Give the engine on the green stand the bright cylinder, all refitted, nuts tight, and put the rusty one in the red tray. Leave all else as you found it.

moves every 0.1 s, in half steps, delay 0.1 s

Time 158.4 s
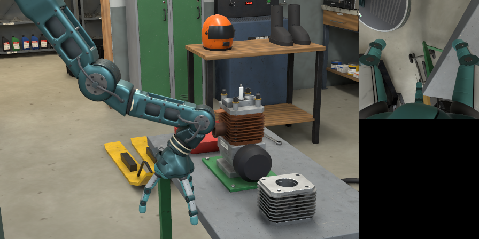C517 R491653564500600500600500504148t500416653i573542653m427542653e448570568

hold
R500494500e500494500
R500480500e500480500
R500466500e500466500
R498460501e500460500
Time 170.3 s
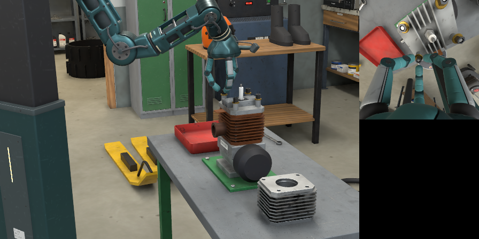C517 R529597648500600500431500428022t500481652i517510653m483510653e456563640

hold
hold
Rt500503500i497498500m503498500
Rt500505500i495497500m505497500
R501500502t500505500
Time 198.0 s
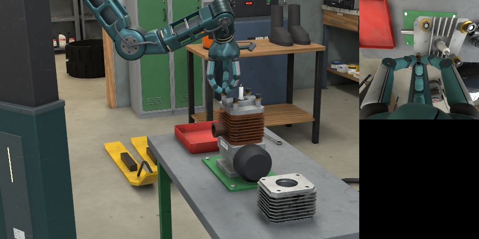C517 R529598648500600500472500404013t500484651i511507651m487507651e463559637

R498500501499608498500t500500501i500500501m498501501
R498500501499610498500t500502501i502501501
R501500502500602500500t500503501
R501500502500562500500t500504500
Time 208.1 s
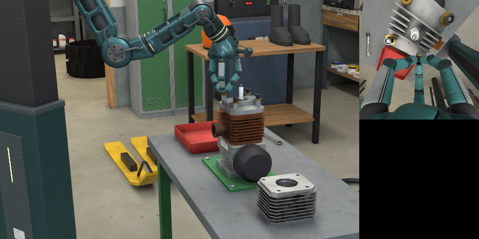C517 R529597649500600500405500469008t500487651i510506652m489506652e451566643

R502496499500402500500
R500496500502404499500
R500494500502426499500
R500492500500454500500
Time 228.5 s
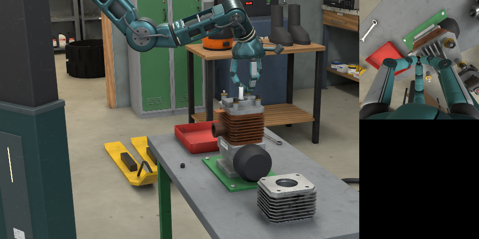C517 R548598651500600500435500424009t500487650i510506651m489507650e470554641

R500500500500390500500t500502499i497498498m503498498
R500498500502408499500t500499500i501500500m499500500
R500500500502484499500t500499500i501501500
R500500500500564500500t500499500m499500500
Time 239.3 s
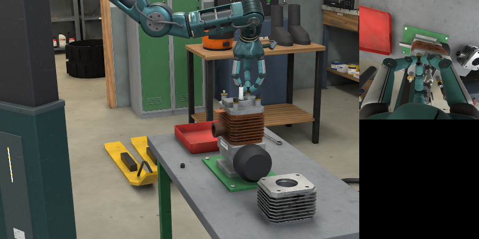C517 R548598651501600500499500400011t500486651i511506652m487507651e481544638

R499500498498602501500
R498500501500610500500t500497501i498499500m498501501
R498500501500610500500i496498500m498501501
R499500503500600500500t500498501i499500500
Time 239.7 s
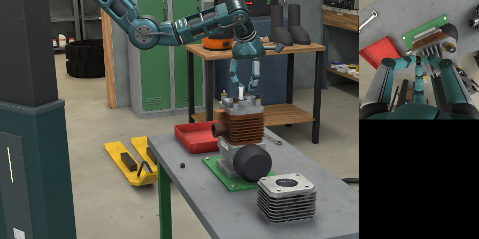C517 R548598651500600500431500428015t500483652i511507653m486508652e472552640

R501500502501562497500t500503499i495497497m505497498
R501500502499516498500t500508497i490494493m511494495
R498500501498458501500t500511495i485492490m514492492
R501498502500412500500
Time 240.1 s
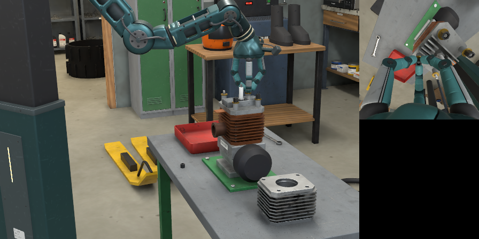C517 R548598651500600500412500453009t500486651i510506652m488507651e467556643

R500498500500394500500m510494494
R500498500500392500500t500505498i490494494m508496496
R500498500500392500500t500502499i497498498m503498498
R500498500502406499500t500499500i501500500m499500500
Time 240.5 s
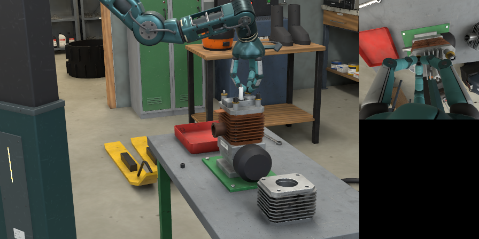C517 R548598651500600499471499404009t500487650i510506651m488507651e475549639

R500498500503482501500t500498500i501501500
R499498498500564500500m499500500
R497500499498602501500
R498500501500610500500t500497502i499499501m497502502
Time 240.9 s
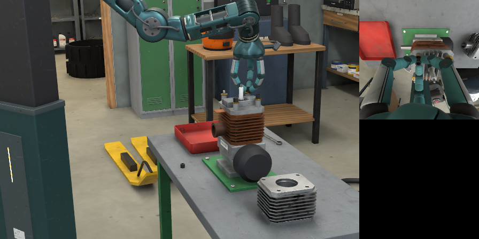C517 R548598651500600500467500406013t500484651i511506652m487508651e478547638

R498500501500610500500t500499501i498499499m501500500
R499500503499600498500t500504499i492496496m507496497
R502500503499564498500t500510495i487493492m513493493
R501500502500516500500t500509495i487493492m512493493
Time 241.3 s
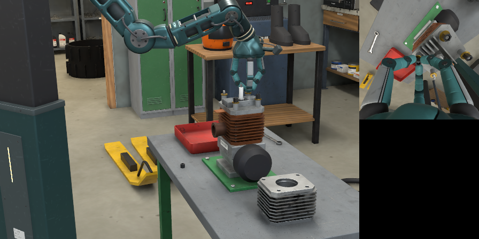C517 R547598651500600500411500455010t500485651i510506651m488507651e468556642

R501498502500458500500
R501498502500412500500t500506497
R501498502500394500500t500505498i489494494m509495495
R501498502502390499500t500504498i491495495m508496496
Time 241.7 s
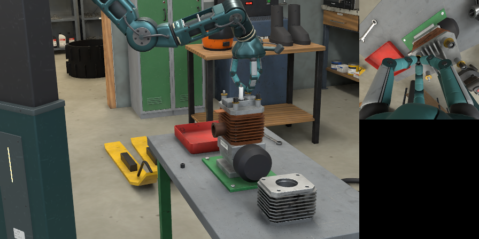C517 R548598651500600500435499424008t500486650i509505651m489506650e470554641

R501498502502390499500t500502499i497498498m503499498
R501498502502406499500t500499500i501500500m499500500
R498498501500484500500
R500500500500566500500
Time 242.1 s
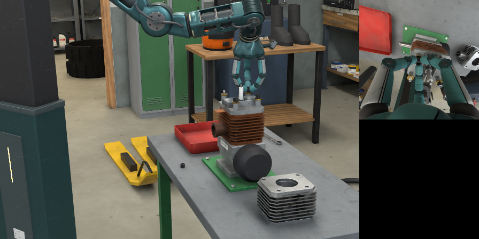C517 R548598651500600500499500400011t500485650i511506651m487507651e481543638

R497500499500602500500
R498498501500608500500t500498501m500500501
R498500501500608500500t500503499i494496497m505497498
R501500502500602500500t500507497i488493493m511494494
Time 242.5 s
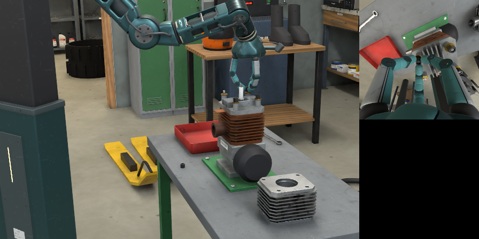C517 R548597651500600500431500427014t500484651i511507652m487508652e472552640

R501500502499564498500t500509496i486492492m513493493
R502500503499516498500i488493493
R501500502499458498500t500506497
R501500502500412500500
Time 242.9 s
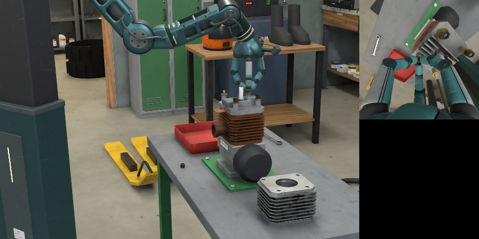C517 R547598651500600500412500453009t500487650i510506651m489506651e468556643

R503500501500394500500
R501500502500390500500t500505498i491495495m508496496
R501500502500390500500t500502499i497498498m503498498
R501498502500406500500t500499500i501500500m499500500
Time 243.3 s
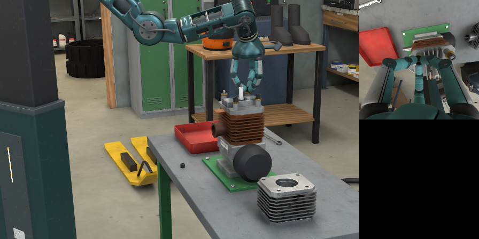C517 R548598651500600500471500404009t500486650i510506651m489507651e476549639

R500500500502484499500t500499500
R500500500500564500500
R497500499500602500500
R498498501500610500500t500496502i500500501m498501501
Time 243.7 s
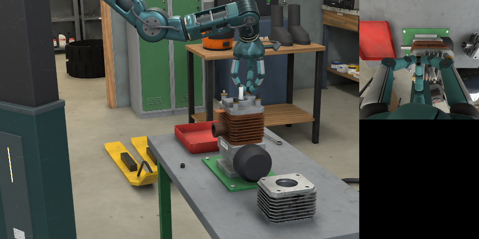C517 R548598651500600500466500406012t500485650i511506651m487508651e478547638

R498500501500608500500t500500501i497498499m503498499
R501500502500600500500t500506498i491495495m509495496
R501500502499562498500t500510495i486492491m513492492
R502498503499522498500
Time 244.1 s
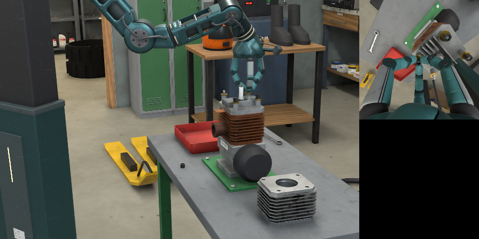C517 R547598651499600501411500455010t500486651i510506651m488507651e469555642

hold
Rt500506497i488493493m511494494
R503498501499492498500
R501498502499454498500
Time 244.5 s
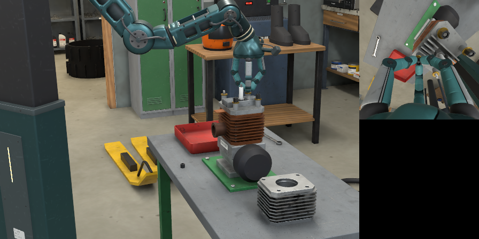C517 R547598651500600501409500458009t500487650i510506651m489507651e467556643

R501498502500412500500m512494493
R503498501500394500500m511494494
R503498501500390500500t500505498i491495495m508496496
R501498502500390500500t500501499i497498498m503498498
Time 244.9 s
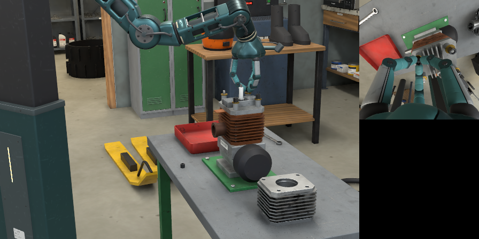C517 R548598651500600500452500412009t500486650i510506651m489506651e473552640

R501498502502406499500t500499500i501500500m500500499
R500498500503484501500t500499500m499500500
R500498500500564500500
R497500499498602501500
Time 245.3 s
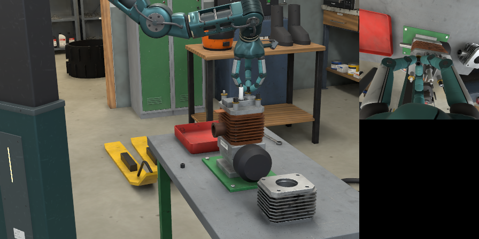C517 R548598651500600500485500401012t500485651i511506651m487508651e481544638

R497500502500608500500t500496502i500500501m498501501
R498500501500610500500t500498501m500500501
R499500503500600500500t500504499i493496497m506496497
R501500502499562498500t500510495i488493492m512493493
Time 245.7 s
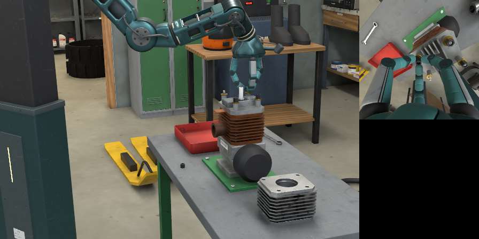C517 R548597651500600501418500442015t500482652i512507652m486508652e470554641

R501500502499516498500t500510495i487492491m512493492
R500500500500460500500t500506497
R500498500500412500500i488493493m511494494
R500498500500394500500
